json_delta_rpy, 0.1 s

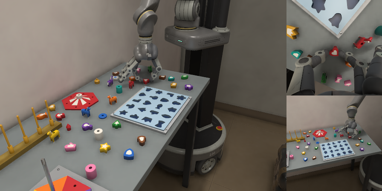R 438 190 829, 0 0 -100, 93 -38 0, 28, tips 0 -28 176, 30 122 159, 0 23 177, -30 122 159. Base. Camera 910 1042 1278, -41 -77 -49, -88 48 -2

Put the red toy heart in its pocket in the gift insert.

{"arm": {"position": {"x": 1.5, "y": 1.9, "z": 9.4}, "rotation": {"roll": 0.0, "pitch": 0.0, "yaw": 2.0}, "grip": 0.09}}
